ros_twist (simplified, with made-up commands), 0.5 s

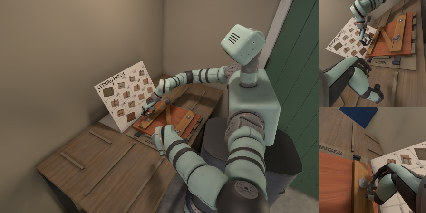R 538 -2 68, 0 0 -100, 82 57 1, 5, tips 14 26 90, 15 49 92, 6 38 53. L 394 253 122, 0 0 -100, -64 77 0, 27, tips 13 -12 91, 13 -67 91, 6 -37 62. Base. Camera 250 709 713, 23 -76 -60, -95 -30 1

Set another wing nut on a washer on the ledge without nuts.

right_twist: {linear: {x: -0.003, y: 0.017, z: -0.018}, angular: {x: -0.01, y: -0.05, z: 0.01}}
right_gripper: {position: 0.000}
right_thumb: {thumb_x: 0.000, thumb_y: 0.000, thumb_z: 0.000}
right_index: {index_x: 0.000, index_y: 0.000, index_z: 0.000}
right_middle: {middle_x: 0.000, middle_y: 0.000, middle_z: 0.000}
left_twist: {linear: {x: 0.000, y: 0.000, z: 0.000}, angular: {x: 0.00, y: 0.00, z: 0.00}}
left_gripper: {position: 0.027}
left_thumb: {thumb_x: 0.000, thumb_y: 0.000, thumb_z: 0.000}
left_index: {index_x: 0.000, index_y: 0.000, index_z: 0.000}
left_middle: {middle_x: 0.000, middle_y: 0.000, middle_z: 0.000}
cmd_vel: {linear: {x: 0.000, y: 0.000}, angular: {z: 0.000}}
